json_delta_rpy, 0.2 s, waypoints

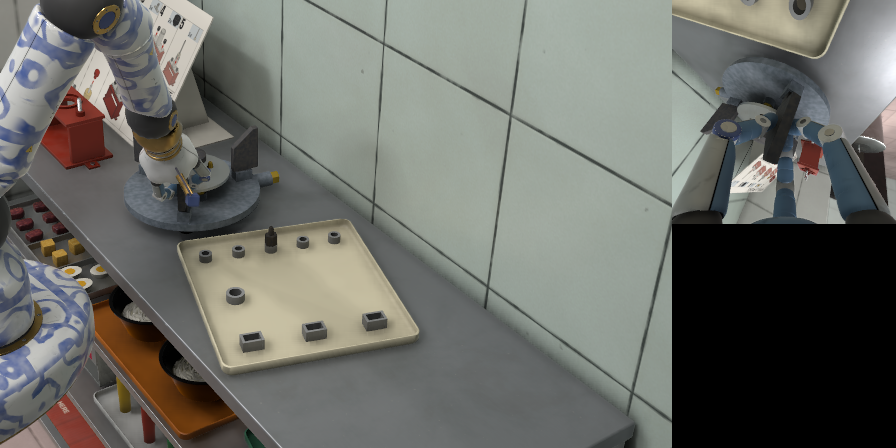R 485 121 108, 45 38 -81, -70 71 -5, 6, tips 0 -16 146, 4 7 144, -7 7 142. Base. Camera -466 -1195 1040, 60 60 -53, 72 -69 4

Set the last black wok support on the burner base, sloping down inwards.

{"arm": {"position": {"x": 0.0, "y": -0.2, "z": -6.7}, "rotation": {"roll": 0.2, "pitch": 0.4, "yaw": 0.0}, "thumb": {"thumb_x": 0.0, "thumb_y": 21.0, "thumb_z": -11.5}, "index": {"index_x": -18.0, "index_y": -16.0, "index_z": -16.0}, "middle": {"middle_x": 15.1, "middle_y": -11.2, "middle_z": -11.8}}, "base": {"forward": -0.1, "left": -0.1, "turn_left": 0.0}}
